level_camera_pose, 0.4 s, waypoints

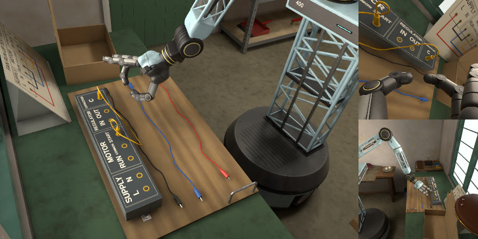R -130 733 867, -71 70 -8, -60 -55 58, 22, tips 0 -24 158, 30 122 159, 0 22 160, -30 124 157. Camera 847, 5 71 70, 100 -7 0
R467683467429570492440445558022t500500500i500500500m500500500r500500500

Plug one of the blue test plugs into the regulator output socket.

R466689486448585505418448524023i500503497
